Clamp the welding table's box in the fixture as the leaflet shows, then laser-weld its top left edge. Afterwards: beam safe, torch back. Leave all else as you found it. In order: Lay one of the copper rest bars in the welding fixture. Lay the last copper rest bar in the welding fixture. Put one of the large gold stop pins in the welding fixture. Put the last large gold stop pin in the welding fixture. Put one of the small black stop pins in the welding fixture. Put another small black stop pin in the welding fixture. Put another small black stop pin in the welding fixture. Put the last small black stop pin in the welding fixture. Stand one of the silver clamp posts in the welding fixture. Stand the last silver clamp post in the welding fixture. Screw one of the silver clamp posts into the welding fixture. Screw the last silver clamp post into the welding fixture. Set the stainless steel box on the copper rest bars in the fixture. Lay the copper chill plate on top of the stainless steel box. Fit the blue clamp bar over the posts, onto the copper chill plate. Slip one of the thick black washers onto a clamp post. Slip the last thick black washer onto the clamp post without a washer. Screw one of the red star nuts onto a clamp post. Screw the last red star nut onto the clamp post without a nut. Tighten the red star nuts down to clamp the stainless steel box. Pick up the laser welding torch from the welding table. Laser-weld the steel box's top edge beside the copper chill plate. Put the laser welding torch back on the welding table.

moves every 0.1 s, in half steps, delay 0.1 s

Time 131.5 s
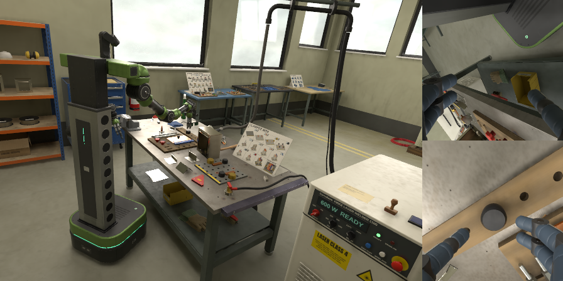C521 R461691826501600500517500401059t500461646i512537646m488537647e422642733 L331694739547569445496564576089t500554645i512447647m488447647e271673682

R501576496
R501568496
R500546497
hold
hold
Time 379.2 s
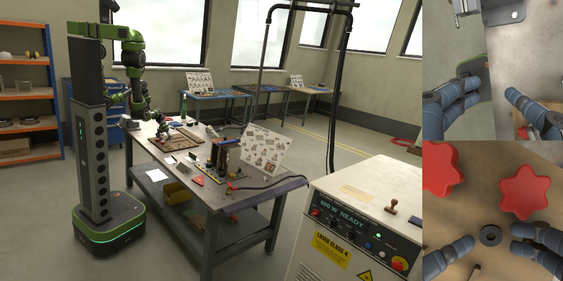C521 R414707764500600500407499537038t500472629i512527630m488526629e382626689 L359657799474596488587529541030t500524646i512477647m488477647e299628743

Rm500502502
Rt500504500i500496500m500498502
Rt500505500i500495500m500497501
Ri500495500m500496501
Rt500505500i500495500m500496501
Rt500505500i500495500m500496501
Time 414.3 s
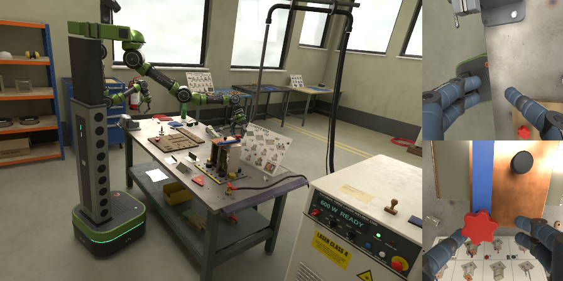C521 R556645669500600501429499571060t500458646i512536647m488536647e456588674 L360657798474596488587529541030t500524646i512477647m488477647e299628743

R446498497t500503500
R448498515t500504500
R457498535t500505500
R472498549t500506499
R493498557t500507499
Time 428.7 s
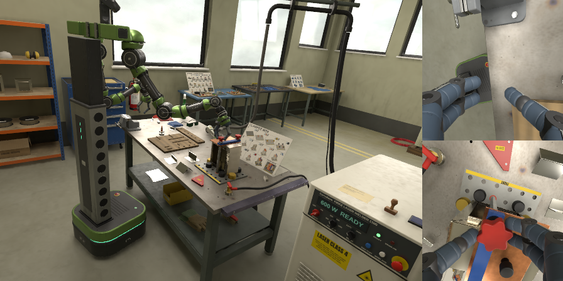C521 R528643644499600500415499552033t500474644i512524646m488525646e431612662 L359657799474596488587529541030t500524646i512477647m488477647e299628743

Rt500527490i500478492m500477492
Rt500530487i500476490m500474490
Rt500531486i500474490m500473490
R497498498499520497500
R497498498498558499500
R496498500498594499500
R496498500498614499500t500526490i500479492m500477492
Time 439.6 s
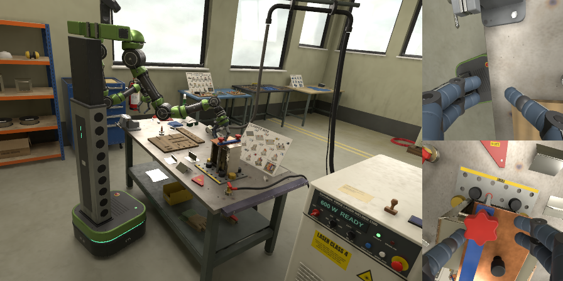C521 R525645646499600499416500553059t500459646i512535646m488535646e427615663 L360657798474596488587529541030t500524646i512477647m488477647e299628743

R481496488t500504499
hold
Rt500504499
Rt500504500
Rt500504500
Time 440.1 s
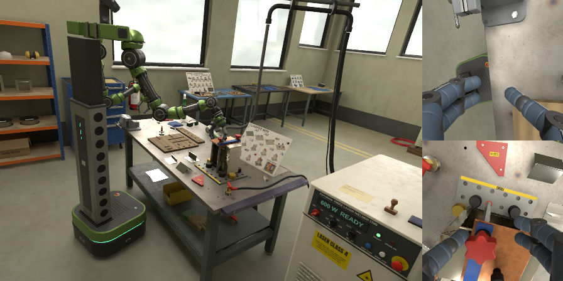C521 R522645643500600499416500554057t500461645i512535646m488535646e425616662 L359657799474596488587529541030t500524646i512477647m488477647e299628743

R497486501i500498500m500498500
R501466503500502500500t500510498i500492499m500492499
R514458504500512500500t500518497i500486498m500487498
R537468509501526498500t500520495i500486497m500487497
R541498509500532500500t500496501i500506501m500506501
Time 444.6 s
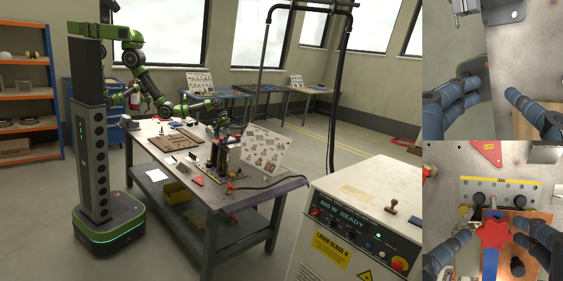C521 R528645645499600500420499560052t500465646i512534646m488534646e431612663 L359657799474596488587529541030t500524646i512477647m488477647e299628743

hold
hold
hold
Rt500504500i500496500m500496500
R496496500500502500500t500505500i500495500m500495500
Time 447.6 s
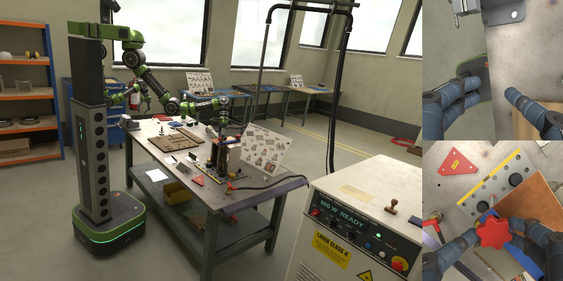C521 R528645645500600500485500599037t500474645i512528647m488528646e440605665 L359657799474596488587529541030t500524646i512477647m488477647e299628743

R497498498498420499500t500492500i500507500m500507500
R501498498498420499500t500492500
R500498500498426499500i500503500m500503500
R500498500500446500500i500501500
Rt500499501
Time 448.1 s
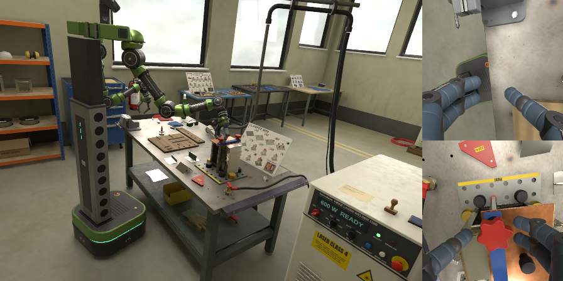C521 R528645644499600499436500577051t500465645i512534647m488534646e434611664 L359657798474596488587529541030t500524646i512477647m488477647e299628743

hold
hold
hold
Rt500505500i500495500m500495501
R496498500501502498500
Rt500505500i500495500m500495500
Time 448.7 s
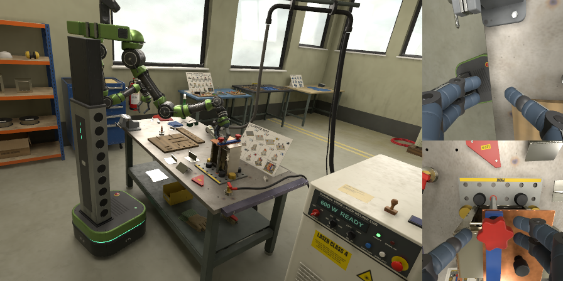C521 R528645644499600500433500574048t500467646i512532647m488532647e433611664 L359657799474596488587529541030t500524646i512477647m488477647e299628743

R496498500500504500500t500506500i500495500m500494500
R496496500500510500500t500506500i500495500m500494500
R497496501500520500500t500506500i500495500m500495500
R496496500500538500500t500500499i500499500m500500499
R496498500500554500500t500513496i500491498m500489497
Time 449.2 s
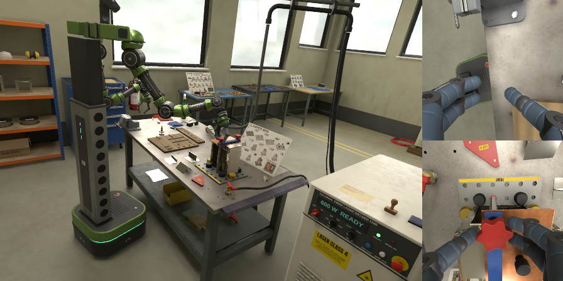C521 R528645644500600500439500579036t500473646i512526647m488527647e434611664 L359657798474596488587529541030t500524646i512477647m488477647e299628743

R496498500498566499500t500525490i500482494m500479493
R498496499498570499500t500533484i500475490m500472489
R500496500498572499500t500531485m500472489
R500496500500572500500i500477491m500471489
R500496500498574499500t500529486
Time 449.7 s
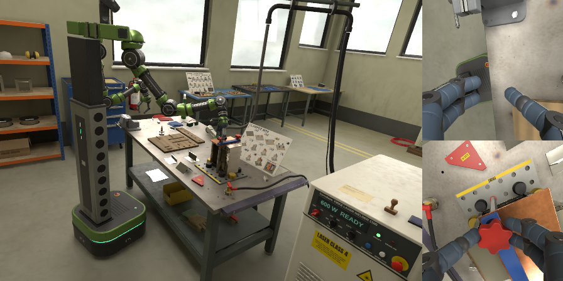C521 R527645644499600500480500598031t500477644i512523646m488526646e440606665 L359657798474596488587529541030t500524646i512477647m488477647e299628743

R500494500498574499500
R500494500498574499500
R501494498498572499500
R504494498498554499500
Ri500481492
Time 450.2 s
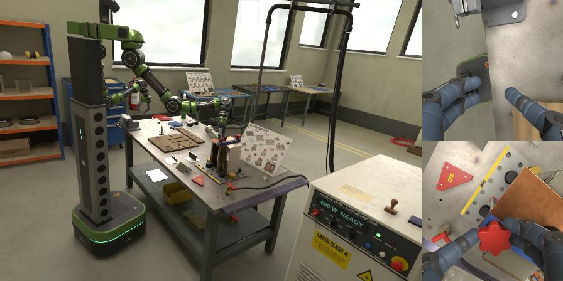C521 R526645645499600500528500596030t500477644i512521645m488528646e446600665 L359657799474596488587529541030t500524646i512477647m488477647e299628743

Rt500530486i500480492m500471490
hold
hold
Rt500516494i500490496m500484496
Rt500499500i500499500m500499500
Rt500499500i500501500m500501500
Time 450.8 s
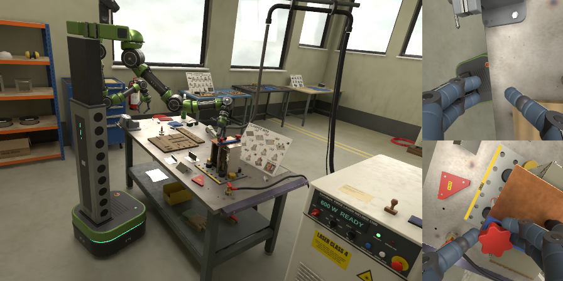C521 R526645645498600500535501594032t500475644i512520646m488529647e447599665 L359657799474596488587529541030t500524646i512477647m488477647e299628743

Rt500498500i500503500m500502500
R509496494t500498500i500504500m500503500
Rt500492500i500511500m500507500
Rt500489501i500513500m500507500
Rt500492501i500512500m500503500
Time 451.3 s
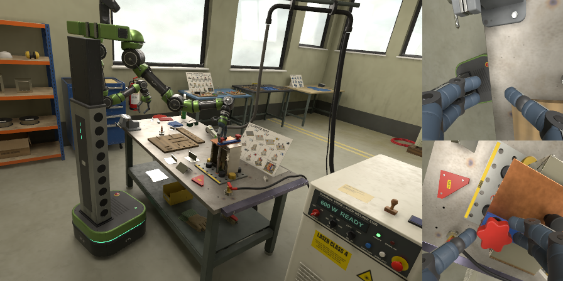C521 R528645644499600499537501593049t500467645i512531646m488536647e448598665 L360657798474596488587529541030t500524646i512477647m488477647e299628743

Ri500505500
Ri500501500m500499500
hold
Ri500499500
R499486502500496500500
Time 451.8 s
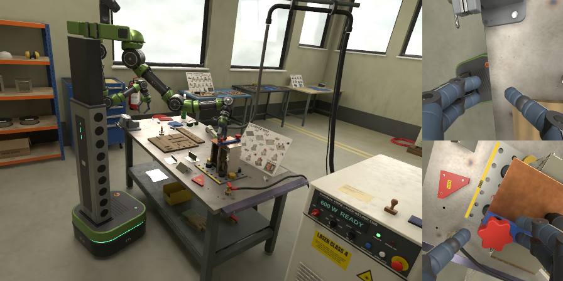C521 R527645644499600499538501593056t500463645i512536646m488536647e448598665 L359657799474596488587529541030t500524646i512477647m488477647e299628743

R503464502502492501500
R509452508502476501500
R521456515503456502500
R530472524505436503500
R540482527504422505500
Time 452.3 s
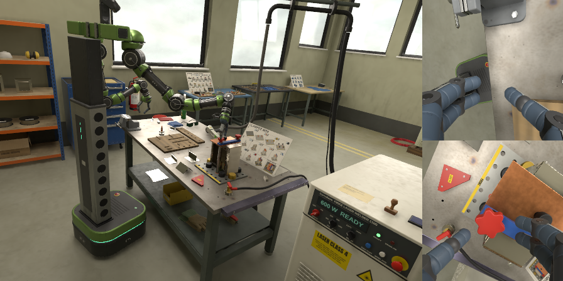C521 R531638646498600501517499599056t500463645i512536646m488536647e449597666 L359657798474596488587529541030t500524646i512477647m488477647e299628743

R543488529502414504500
R546488529499410502500
R547488530499408497500
R550488534499408494500
R551490539500410493500
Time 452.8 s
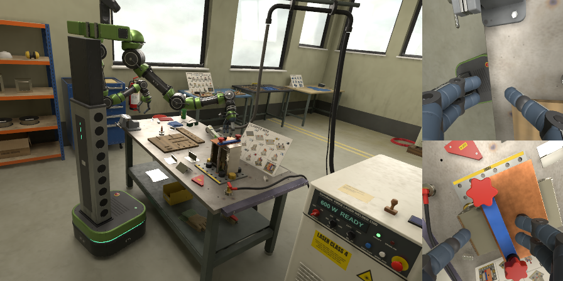C521 R541636653496600499454499589056t500463645i512536646m488536647e450596668 L359657799474596488587529541030t500524646i512477647m488477647e299628743

R553490543500410493500
R557494548501410494500
R561498550503410495500
R561500550505416496500
R552502545504428498500
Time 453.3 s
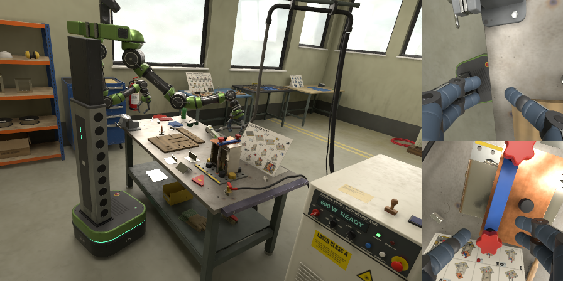C521 R554636663499600499410500543056t500463645i512536646m488536647e452593669 L359657799474596488587529541030t500524646i512477647m488477647e299628743

R538502533503446499500
R519500519
hold
hold
R497496501501500498500
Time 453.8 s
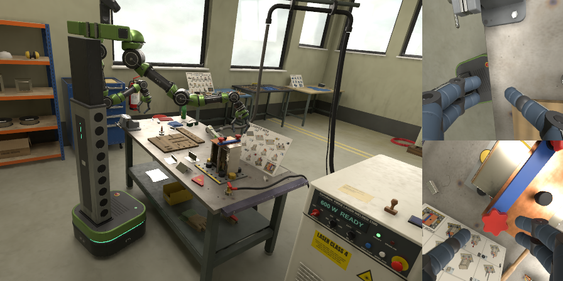C521 R559636667499600499402499520056t500463645i512536646m488536647e456589669 L359657799474596488587529541030t500524646i512477647m488477647e299628743

hold
R497502501
R496516500t500505499i500497500m500496499
R494534499501500498500t500502500i500498500m500498500
R492544497t500506499i500495500m500495499
R494544499t500499500i500499500m500500501
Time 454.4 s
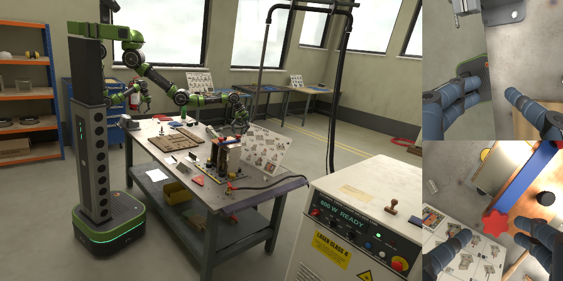C521 R559640667500600500402500520051t500466645i512534646m488534646e455590669 L359657799474596488587529541030t500524646i512477647m488477647e299628743

R494530499m500501500
hold
R496502500
hold
hold
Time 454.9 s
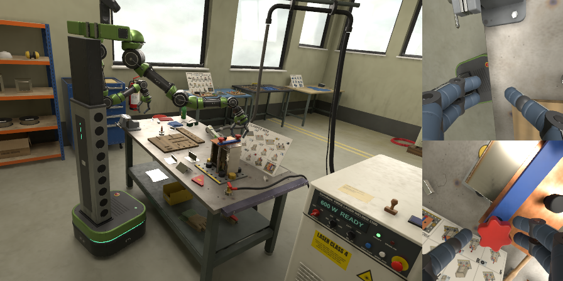C521 R558645667500600500402500520051t500465645i512533646m488534646e454591669 L359657798474596488587529541030t500524646i512477647m488477647e299628743

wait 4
R496494500t500505500i500495500m500495500
R496494500500502500500
Rm500495500
R496498500500504500500t500504500i500495500m500495500
R498498499500510500500t500504500m500495500
R498498499500518500500t500504500i500501500m500500501
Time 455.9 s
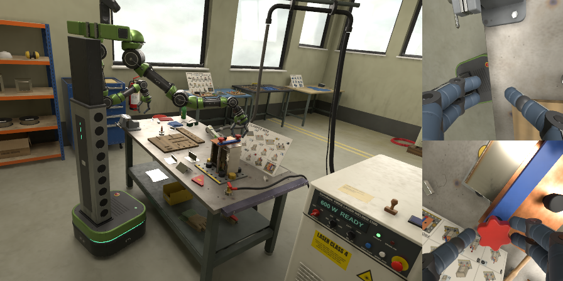C521 R558645667500600500402500522040t500471645i512528646m488529647e454590669 L359657799474596488587529541030t500524646i512477647m488477647e299628743

R498496499500536500500t500504500i500501500m500501500
R497498498500552500500t500504500
R497498498500564500500t500500501i500499500m500497499
R496498500500568500500t500510497i500490498m500487497
R494496499500570500500t500522491i500482495m500480494
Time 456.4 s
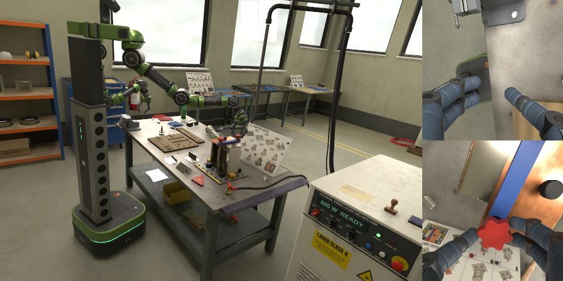C521 R559645667500600500414500551038t500474646i512528647m488529647e457586672 L359657799474596488587529541030t500524646i512477647m488477647e299628743

R494496499500570500500t500529486i500477492m500477492
R492494497498570499500t500531485i500476492m500476492
R492494497498566499500i500476491
R492494497498546499500m500476492
R491494499500526500500
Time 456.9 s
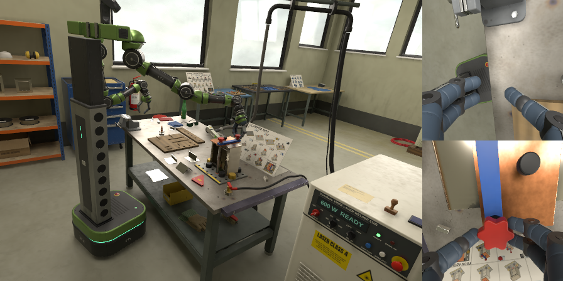C521 R559645667500600501448500585032t500477644i512526646m488526646e464573675 L359657798474596488587529541030t500524646i512477647m488477647e299628743

hold
hold
hold
hold
R493494500498476499500t500516495i500487497m500488497
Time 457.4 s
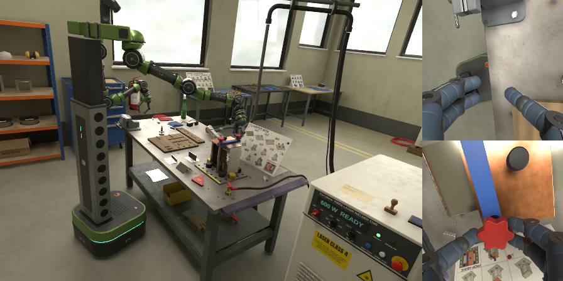C521 R558645667500600501454499589032t500476644i512526646m488526646e465570675 L359657798474596488587529541030t500524646i512477647m488477647e299628743

R494494501498452499500t500501500i500499500m500499500
R494494501498432499500t500499500i500501500m500501500
R496494500500424500500t500498500i500503500m500503500
R494496499500420500500t500497500i500503500m500504500
R497496498501418498500t500493500i500506500m500507500
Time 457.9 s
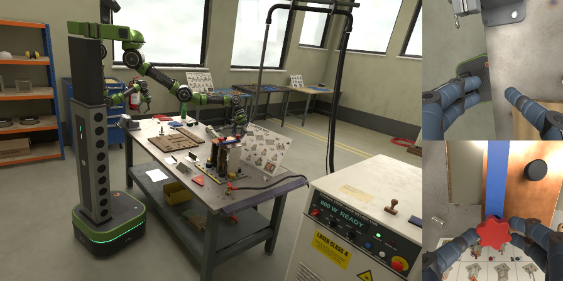C521 R558645667499600500421499561039t500473645i512529646m488529646e458585673 L359657799474596488587529541030t500524646i512477647m488477647e299628743

R497498501499418497500t500492500m500506500
R500498500499420497500i500503500m500504500
R499498502501440498500
R499496502501464498500
hold
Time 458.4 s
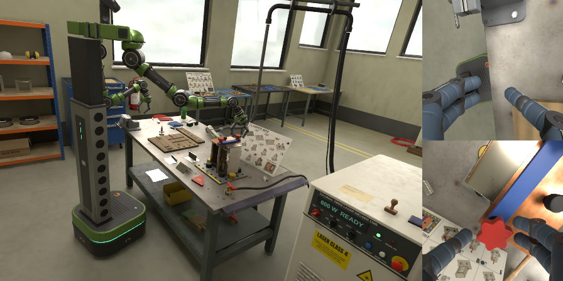C521 R558645667500600500401500516051t500465645i512533646m488534646e454590669 L359657798474596488587529541030t500524646i512477647m488477647e299628743

hold
hold
R497496498500502500500t500502500i500498500m500498500
Rt500504500i500495500m500496500
R497498498500504500500m500496500
R496498500500504500500t500504500i500495500m500496500
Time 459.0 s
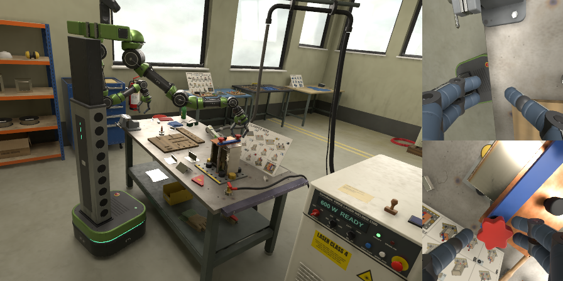C521 R559645667500600500401500515045t500468645i512530646m488531646e454591669 L359657799474596488587529541030t500524646i512477647m488477647e299628743

R496498500500510500500t500504500i500495500m500496500
R496496500500520500500t500504500m500496500
R496496500500538500500t500504500i500499500m500496500
R496496500500556500500t500504500i500501500m500496500
R496498500500566500500t500499500i500499500m500500501
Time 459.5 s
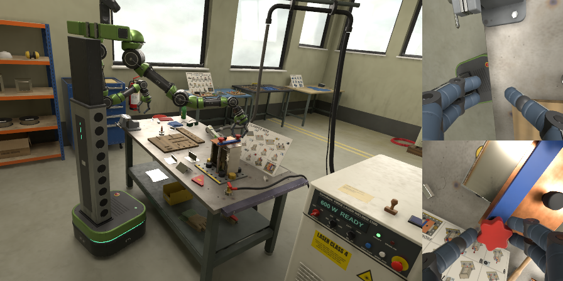C521 R558645667500600500406500534037t500473645i512527647m488527646e455589670 L359657798474596488587529541030t500524646i512477647m488477647e299628743

R497498501500572500500t500511497i500489498m500491498
R498496499500574500500t500523491i500479494m500481494
R498496499498574499500t500531485i500474490m500474490
R498494499498572499500t500529486m500474490
R499494502498568499500t500529487i500473490m500472490
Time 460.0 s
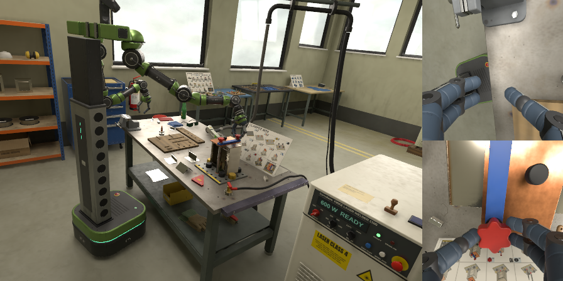C521 R558645666499600501435499576032t500477644i512525646m488526646e460580674 L359657798474596488587529541030t500524646i512477647m488477647e299628743

R499494502499552497500
hold
R500494500
hold
hold
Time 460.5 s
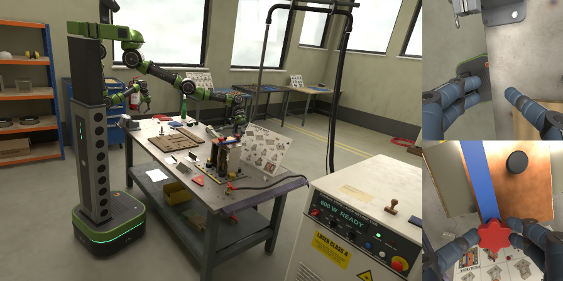C521 R558645666500600500453499588032t500476644i512525646m488526646e465571675 L359657798474596488587529541030t500524646i512477647m488477647e299628743

R500494500500478500500t500518493i500483495m500483495
R502494501498454499500t500503499i500497499m500497499
R501494503499434497500t500499500i500501500m500501500
R501494503499424497500t500498500i500502500m500503500
R499496502501420498500t500497500i500502500m500504500
R497496501501418498500t500495500i500505500m500506500
